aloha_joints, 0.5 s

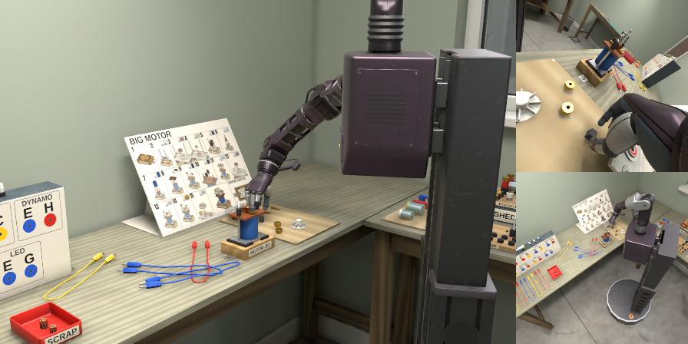R joints 56 70 -104 48 159 -62 -123, 365 -477 38, 0 0 -100, 39 92 0, 12, tips 12 22 104, 13 57 105, 6 37 62, -8 34 55, -18 32 50. Torso joints 750. Base. Camera 84 1118 599, 17 -95 -26, -98 -18 0
[0.972, 1.220, -1.820, 0.837, 2.779, -1.078, -2.146, 0.15, 0.012, 0.022, 0.104, 0.013, 0.057, 0.105, 0.006, 0.037, 0.062, -0.008, 0.034, 0.055, -0.018, 0.032, 0.050, 0.750, 0.000, 0.000, 0.000]

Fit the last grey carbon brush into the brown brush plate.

[0.935, 1.189, -1.808, 0.791, 2.802, -1.083, -2.172, 0.01, 0.012, 0.030, 0.104, 0.013, 0.047, 0.105, 0.006, 0.037, 0.062, -0.008, 0.034, 0.055, -0.017, 0.032, 0.050, 0.750, 0.000, 0.000, 0.000]
